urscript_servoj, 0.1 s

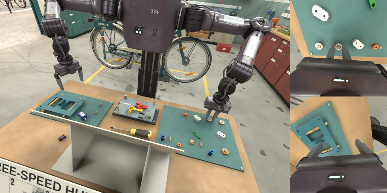R joints 113 82 -128 122 -75 -5 59, 350 -352 96, -1 0 -100, -94 34 1, 110. L joints 97 95 -125 116 -65 -12 -76, 303 424 23, 0 0 -100, -7 -100 0, 22. Torso joints 809. Base. Camera 905 165 548, -78 -14 -61, -24 97 8
servoj([1.9707, 1.4286, -2.2314, 2.1329, -1.3173, -0.0885, 1.0238]) # right
rq_move(0) # right
servoj([1.6882, 1.6539, -2.1756, 2.0172, -1.1277, -0.2108, -1.3196]) # left
rq_move(203) # left
set_torso([0.809])
set_base([0.000, 0.000, 0.0000])

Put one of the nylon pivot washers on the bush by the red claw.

servoj([1.6947, 1.6635, -2.1613, 2.0276, -1.1496, -0.2086, -1.3153]) # left
rq_move(226) # left
set_base([0.000, 0.000, 0.0003])
